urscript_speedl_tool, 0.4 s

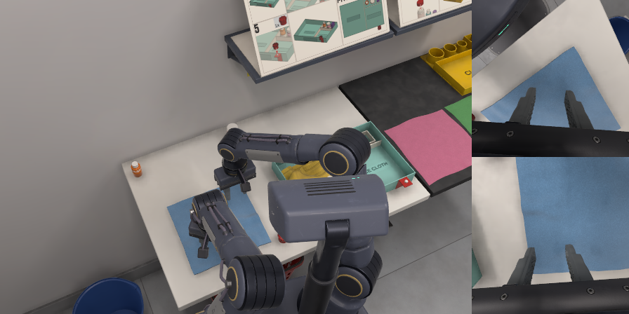R -29 1187 795, 0 100 0, -91 0 -42, 42. L -92 1187 621, -3 100 6, -96 -5 27, 41. Base. Camera 1274, -2 79 62, 100 2 0

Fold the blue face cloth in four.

speedl(in_tool([-0.077, 0.046, 0.002, 0.00, 0.00, 0.00]), a=5) # right
rq_move(156) # right
speedl(in_tool([-0.033, -0.041, 0.003, 0.03, 0.07, -0.66]), a=5) # left
rq_move(161) # left
set_base([0.000, 0.000, 0.000])
